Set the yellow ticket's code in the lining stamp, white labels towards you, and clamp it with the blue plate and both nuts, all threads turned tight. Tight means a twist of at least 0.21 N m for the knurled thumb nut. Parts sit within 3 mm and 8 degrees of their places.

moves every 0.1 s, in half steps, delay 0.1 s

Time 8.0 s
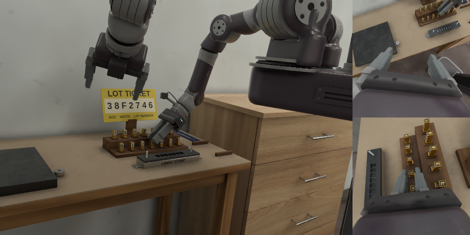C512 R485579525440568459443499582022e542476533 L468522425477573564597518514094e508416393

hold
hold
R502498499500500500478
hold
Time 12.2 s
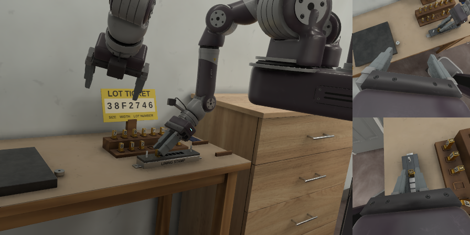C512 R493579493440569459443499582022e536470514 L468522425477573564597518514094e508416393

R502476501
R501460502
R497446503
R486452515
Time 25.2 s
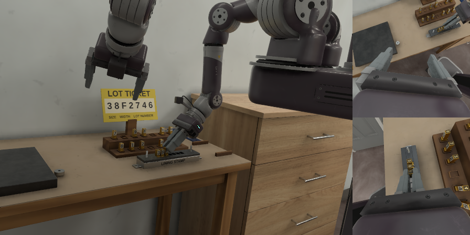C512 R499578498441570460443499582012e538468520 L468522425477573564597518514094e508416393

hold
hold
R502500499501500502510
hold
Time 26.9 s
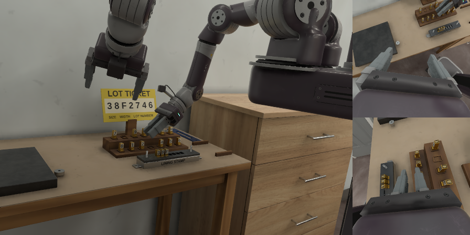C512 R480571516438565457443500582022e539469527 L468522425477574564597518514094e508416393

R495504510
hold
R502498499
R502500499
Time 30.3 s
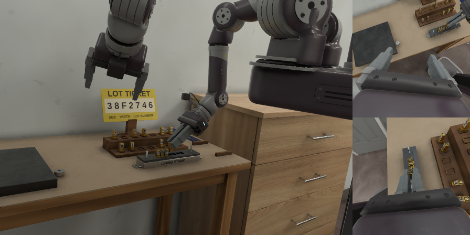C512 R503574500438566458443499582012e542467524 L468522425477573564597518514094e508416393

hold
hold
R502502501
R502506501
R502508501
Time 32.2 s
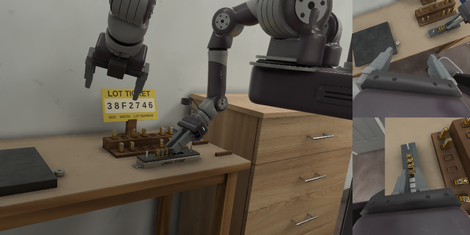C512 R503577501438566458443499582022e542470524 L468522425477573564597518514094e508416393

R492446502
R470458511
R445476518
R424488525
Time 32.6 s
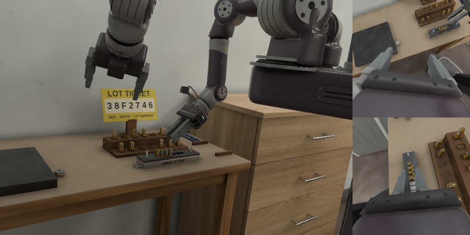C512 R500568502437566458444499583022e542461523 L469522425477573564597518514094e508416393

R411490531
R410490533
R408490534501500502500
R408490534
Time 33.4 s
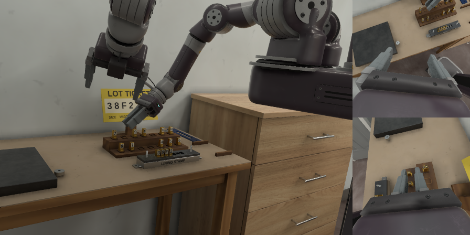C512 R461564515438565456443500582022e534470521 L468522425477573564597518514094e508416393

R473508527502502501500
R490506515
hold
hold
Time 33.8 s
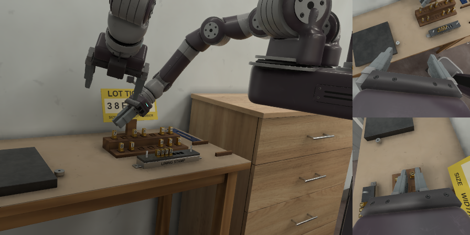C512 R453566520438565457443499582022e533479522 L468522425477573564597518514094e508416393

R502498501500500500500
hold
hold
R501506498
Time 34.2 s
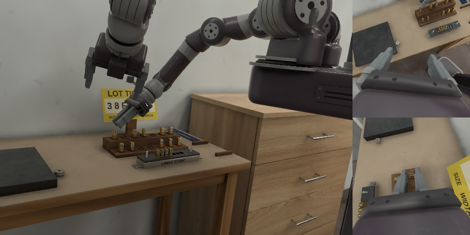C512 R453566520438565457443499582022e533479522 L468522425477573564597518514094e508416393

R501514496
R501522496
R501526496
R501522498
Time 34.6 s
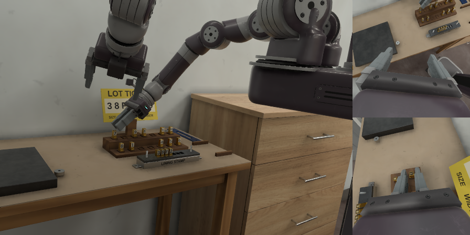C512 R452569520438565457443499582022e533483522 L468522425477573564597518514094e508416393

R502516499
hold
hold
R504498501500502500478
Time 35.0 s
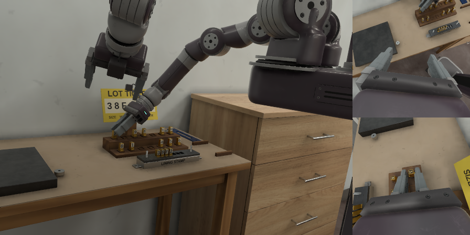C512 R452573519438565457443499582022e534487521 L468522425477573564597518514094e508416393

hold
R502498499
hold
hold
hold
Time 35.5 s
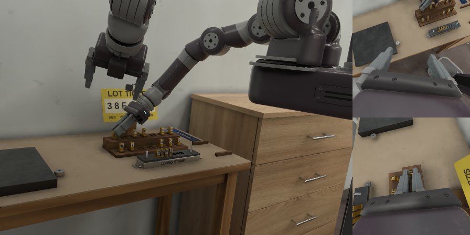C512 R452573519437565458444499583012e533487521 L468522425477573564597518514094e508416393

R502484499
R506472498
R522468489
R542474481
R567482474498498501500
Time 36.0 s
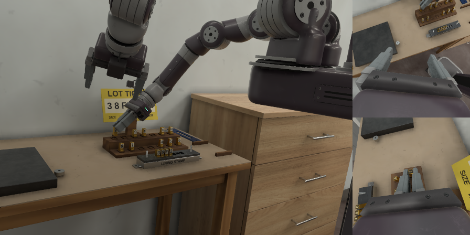C512 R454569519437565458444499583012e533480521 L468522425477573564597518514094e508416393

R587490470
R596496474
R601502476e517462516 Le500500500
R604504478
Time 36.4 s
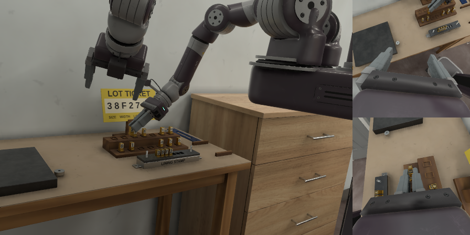C512 R471567514437565458444499583012e536468522 L468522425477573564597518514094e508416393

R602504478
R600504479
R597506475
R581512470
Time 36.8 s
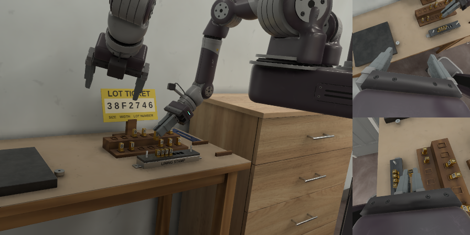C512 R492568509437565458444499583012e541462526 L468522425477573564597518514094e508416393

R563516465
R538522472
R516524485498500501500
R505518494
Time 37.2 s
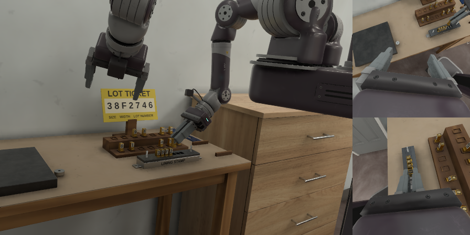C512 R506572503437565458443499582012e544465527 L469522425477573564597518514094e508416393

R502508499
hold
hold
R502498499
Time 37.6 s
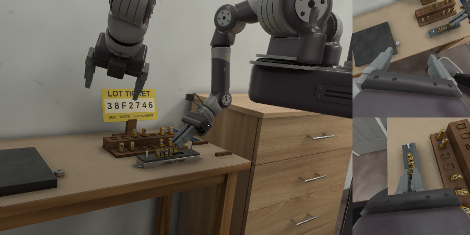C512 R506574503437565457443500582012e544468527 L468522425477573564597518514094e508416393

hold
R502500499
R502502501502500499500
R502506501503500497500
R501510502
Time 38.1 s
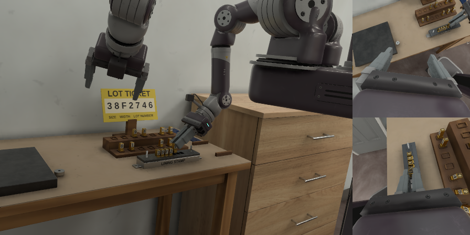C512 R506575503438566458443499583012e544468527 L468522425477573564597518514094e508416393

R502514499
R502514499
R502512499
R502506501
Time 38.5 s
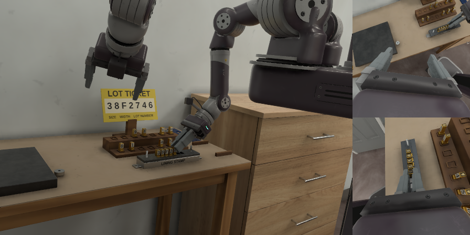C512 R506578503438566458443499582012e544470527 L468522425477573564597518514094e508416393

hold
hold
hold
R502500499500500500510
hold
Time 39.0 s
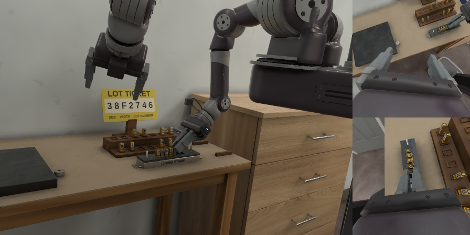C512 R506579503438566458443499582012e544471527 L468522425477573564597518514094e508416393

hold
hold
R502492499502500499500
R502482501501500498500
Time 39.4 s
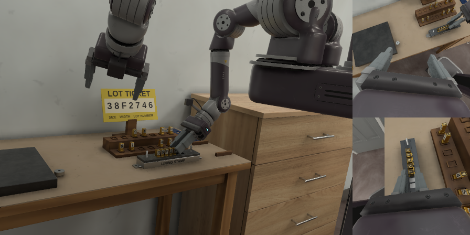C512 R506579503438566458443499582022e544471527 L468522425477573564597518514094e508416393

R501470504501500498500
R500460508503500497500
R494464523
R484478544
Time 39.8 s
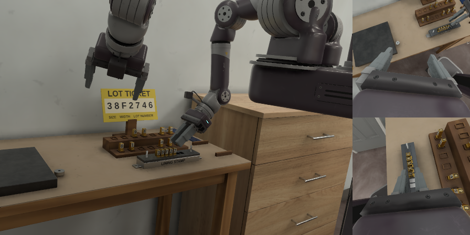C512 R506572504439568459444499583022e544465527 L468522425477573564597518514094e508416393

R478490565499498498500
R472496581
R470502582
R469510578
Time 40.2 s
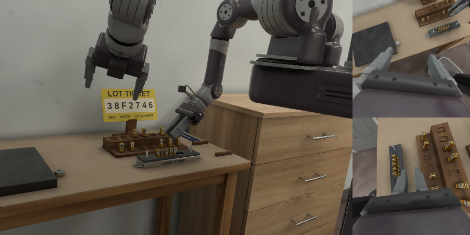C512 R500570519440569459443500582022e546462533 L468522425477573564597518514094e508416393

R474514560
R482514539
R491510517
R496504507
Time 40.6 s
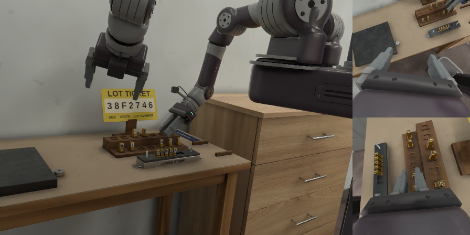C512 R495573530441569458443500582022e548468538 L468522425477573564597518514094e508416393

hold
hold
hold
R499506498
R499514498501502502500
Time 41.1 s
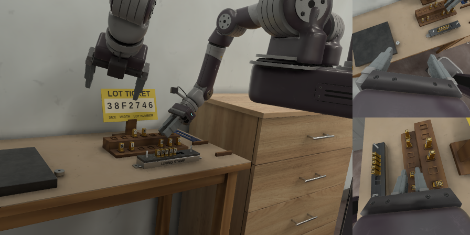C512 R494574531440569459443500582022e548469538 L468522425477573564597518514094e508416393

R500520500
R500524500
R500520500
R502514499
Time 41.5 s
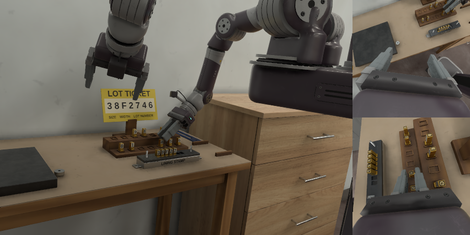C512 R494578531440568459443499582022e547474538 L468522425477573564597518514094e508416393

R502508499
hold
hold
R502498499500500500478
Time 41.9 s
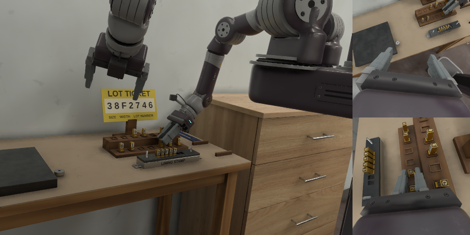C512 R494580531439568459443499582022e547476538 L468522425477573564597518514094e508416393

hold
hold
hold
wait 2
R502486499
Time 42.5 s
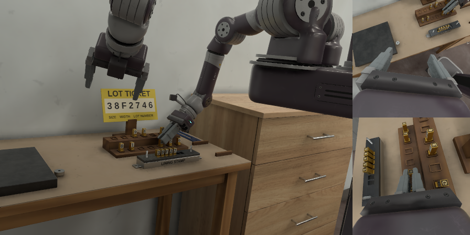C512 R494580531439568459443499582012e547476538 L468522425477573564597518514094e508416393

R503472497
R509460487
R517456474500500500500
R530460454
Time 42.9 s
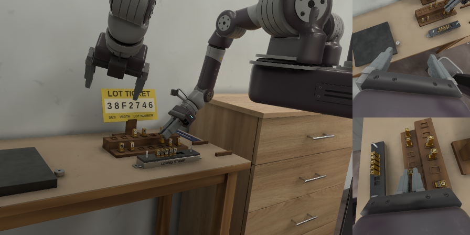C512 R495574529439569460444499583012e547471537 L468522425477573564597518514094e508416393

R539466434
R546478422
R545494420
R542506429
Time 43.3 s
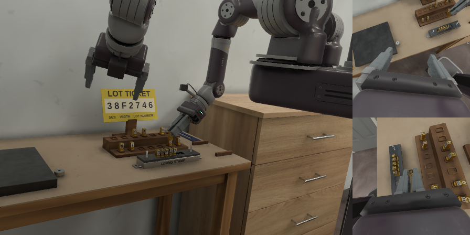C512 R503569515439569460444499583012e547461533 L469522425477573564597518514094e508416393

R534514446
R522520468
R512522486
R505516496e491518505 Le502500499
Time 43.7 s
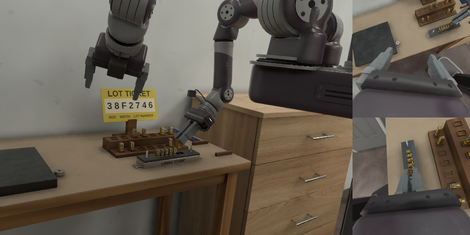C512 R509573505440569460444499583012e546463528 L468522425477573564597518514094e508416393

R502508499
R502502499
hold
R502498499
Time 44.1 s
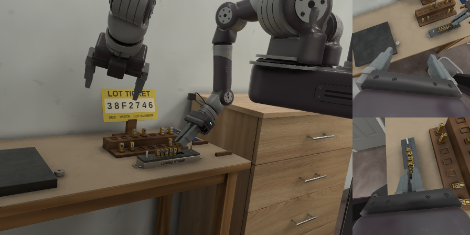C512 R509575505440569460444499583012e545465529 L468522425477573564597518514094e508416393

hold
hold
R502502501
R502508501
R502510501
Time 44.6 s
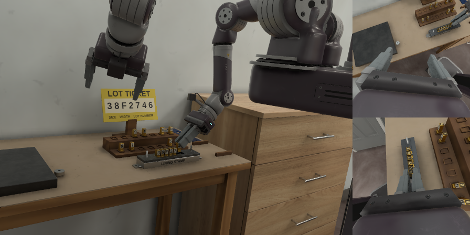C512 R509575505440569460444499583012e545466529 L468522425477573564597518514094e508416393

R502512501
R502514499
R502512499
R502506499
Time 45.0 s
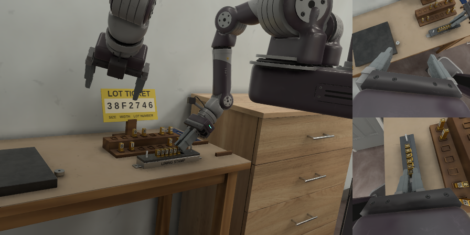C512 R509578505440569460444499583012e545469529 L468522425477573564597518514094e508416393

hold
hold
R502500499500500500510
hold
hold
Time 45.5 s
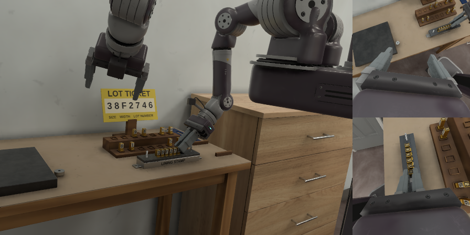C512 R509579505439569460444499583013e545470529 L468522425477573564597518514094e508416393

hold
R502490499
R502476499
R504464505501500498500
